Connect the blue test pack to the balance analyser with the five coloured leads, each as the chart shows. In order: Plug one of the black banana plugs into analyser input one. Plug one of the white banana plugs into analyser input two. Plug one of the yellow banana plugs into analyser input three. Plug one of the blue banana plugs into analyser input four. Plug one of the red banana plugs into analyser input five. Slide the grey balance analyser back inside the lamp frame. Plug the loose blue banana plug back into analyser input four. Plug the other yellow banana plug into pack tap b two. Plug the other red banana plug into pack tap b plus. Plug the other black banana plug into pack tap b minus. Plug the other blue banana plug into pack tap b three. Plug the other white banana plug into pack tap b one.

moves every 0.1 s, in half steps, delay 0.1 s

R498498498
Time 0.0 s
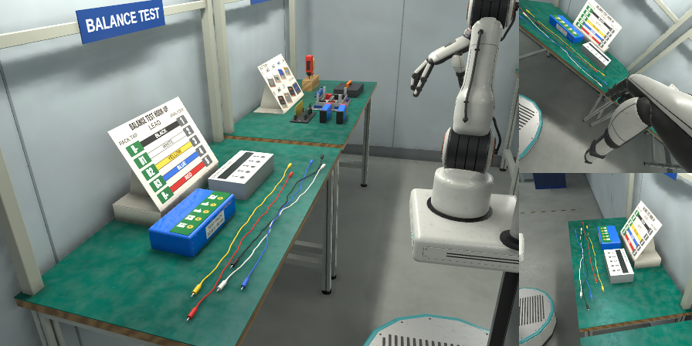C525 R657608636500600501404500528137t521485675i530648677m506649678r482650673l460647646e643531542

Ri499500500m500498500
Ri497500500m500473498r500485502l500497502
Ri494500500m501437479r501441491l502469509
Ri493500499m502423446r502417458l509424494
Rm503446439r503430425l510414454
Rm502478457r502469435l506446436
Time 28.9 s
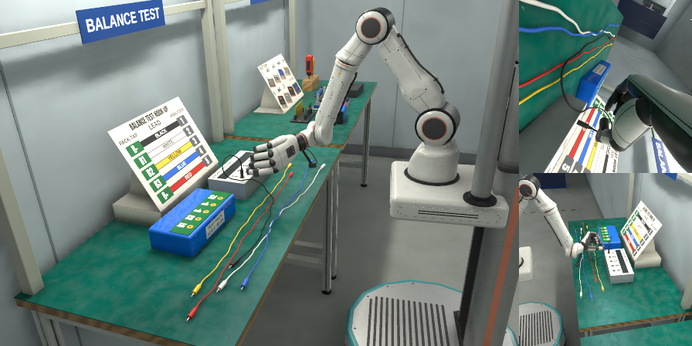C525 R482658605405525517483501401007t524547655i525588657m509561605r486557594l470556584e588545603

R532498432496456490500
R538502435498452486500
R550510443499450482500
R559518452502448477500
R566526469506448475500
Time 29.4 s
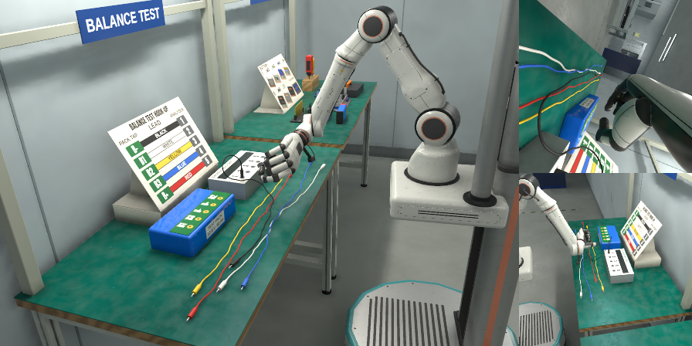C525 R494660586411538477525500403007t524547655i525588657m509562605r486557594l470556584e589544604

R572532484509450470500
R578538504515454467500
R578540522519456465500
R582538542522460462500
R580536556528464461500
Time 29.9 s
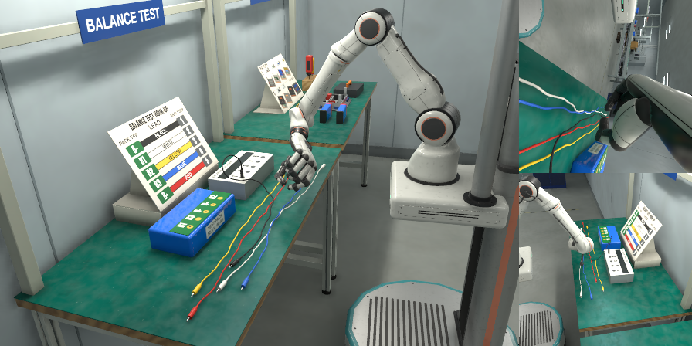C525 R517671588441566453562499421007t524547655i525588657m509562605r486557594l470556584e587547606

R574532571530468463500
R570528584534470462500
R566522593537474464500
R558516596537478468500
R551510601538480470500
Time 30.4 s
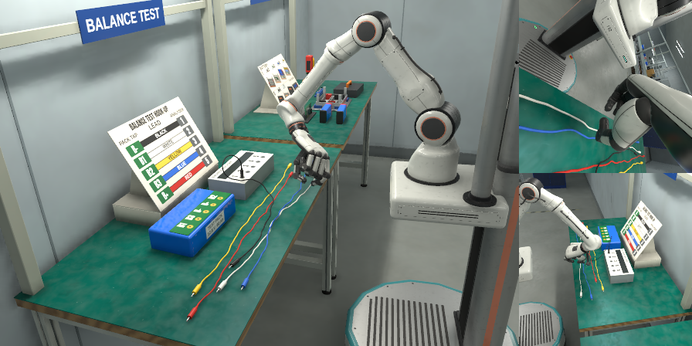C525 R537679611477591467579498439007t524547655i525588657m509562605r486557594l470556584e585549608

R546506606540482471500
R542500611542486471500
R538494607541488475500
R531490604539488478500
R524488599537490480500
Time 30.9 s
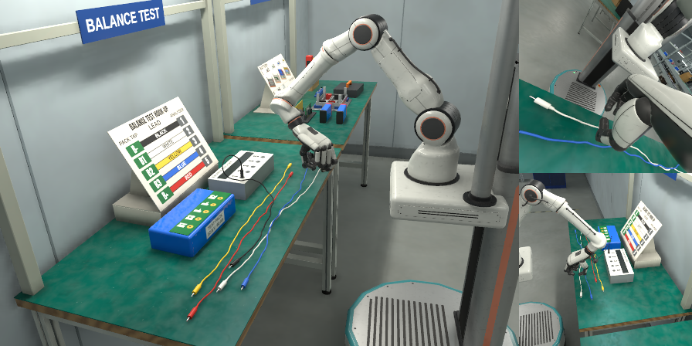C525 R549679641501600498586498449007t524547655i525588657m509562605r486557594l470556584e583551610

R520490586534492484500
R516494572528494487500
R513504555521496491500
R510510539515498493500
R507508521510498496500
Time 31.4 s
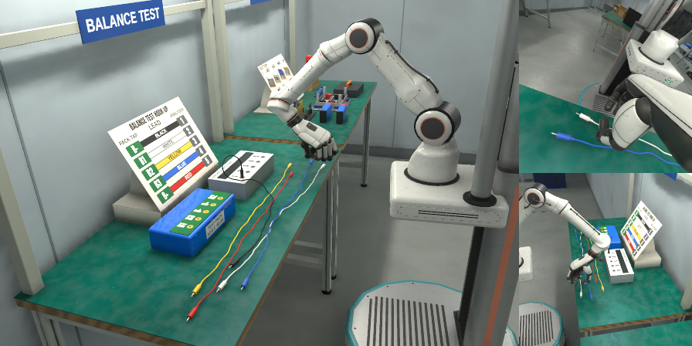C525 R554679660511598519588499453007t524547655i525588657m509562605r486557594l470556584e581554613

R503502508
hold
hold
hold
R506516513500500502500
R512532526498500502500
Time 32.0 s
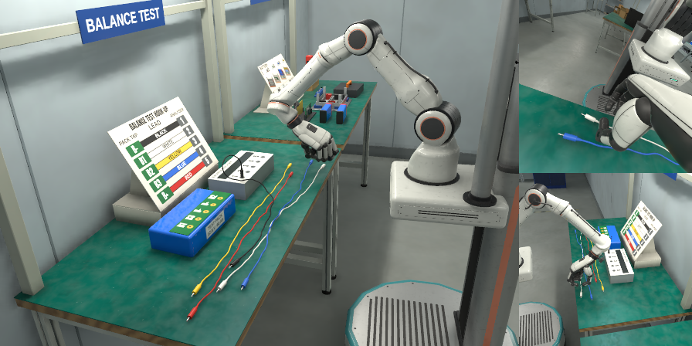C525 R554680661512597521588500453007t524547655i525588657m509562605r486557594l470556584e581555614

R512542526
R509542517500502502500
R505534507
R502522502500500502500
R502510498
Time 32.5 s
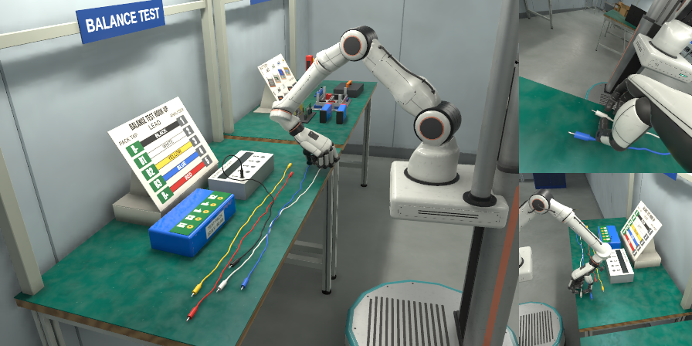C525 R556690667511597520588500452007t524547655i525588657m509562605r486557594l470556584e578561618

hold
R502500500i500499500
hold
hold
R502502500
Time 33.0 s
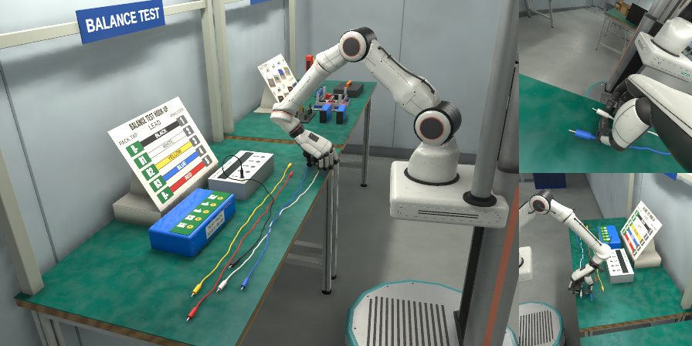C525 R556691667511597520588500452006t525547654i525587656m509562605r486557594l470556584e578561618

R502504500t500499501
hold
hold
R502502500t500503501i501495501
hold
R502500500t500504500
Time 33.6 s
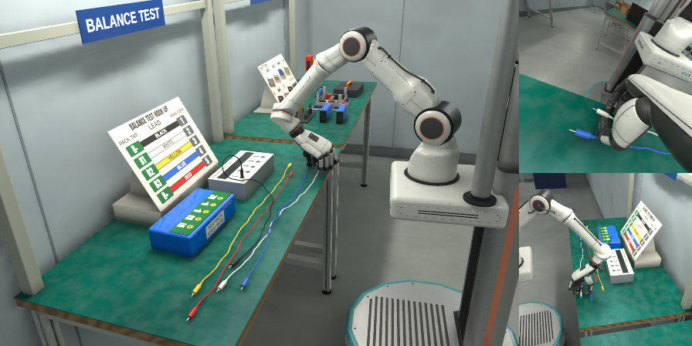C525 R556691667510597520588501452002t525549654i526583657m509562605r486557594l470556584e578561618

Rt499503500i500495500
Rt499503500i500495500
Rt500503500i500498500
Rt500501499i500497498
Rt501505497i501494496m500500496r500500496l501500498
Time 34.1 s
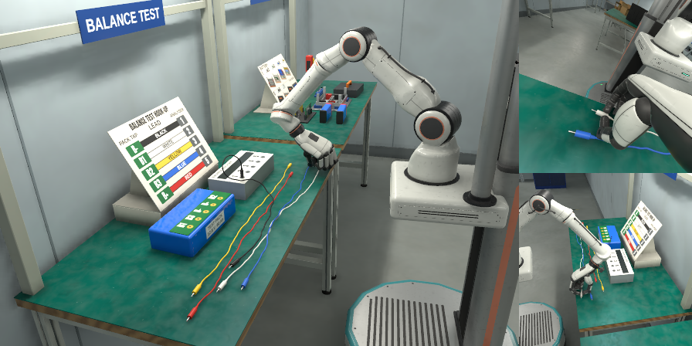C525 R556691667510597520588500452000t524552655i526580657m509562605r486557594l470556584e578561618

Rt501509496i502490495m500499495l501501496
Rt501509496i502490495r500500496
Rt501509496m500500495r500500496l501501496
Rt501508497i501492496m500500495r500500496l501501497
Rr500501496l500501497
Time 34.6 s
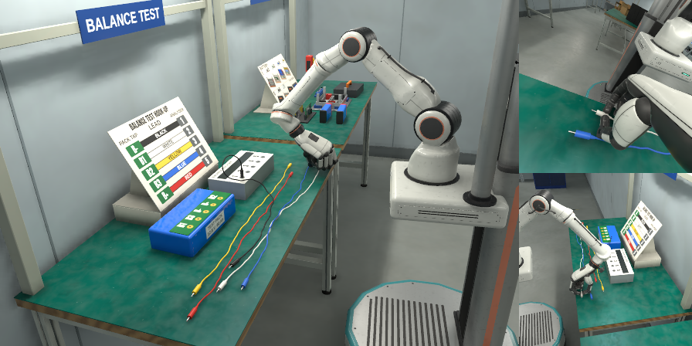C525 R556691667511597520588500452000t524553654i526578656m509561598r486557587l470557578e578561619

Rm500500496r500501496l500501497
Rm500500496r500501496l500501497
R502502500
Rm500501497r499501497l500501498
R502500498t501506498i501494498m500502498r499502498
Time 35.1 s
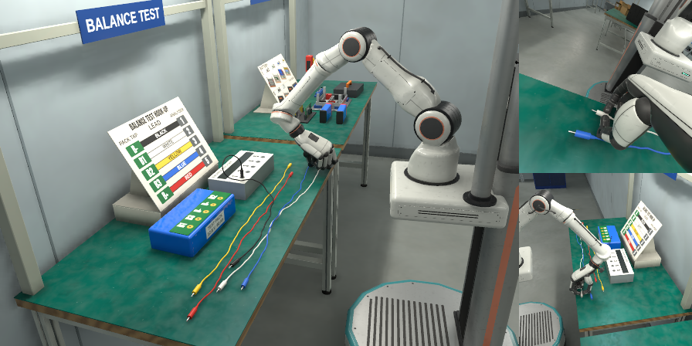C525 R556691667510597520588500452000t524553654i526578656m509562592r486558582l470559574e578561619

Rt501504498i501495498m500502500r499502499
Rt500502499i500497499m500500503r500501502l501499502
Rm500499505r500499504l501498503
hold
Rt501504499i501496498l500499502
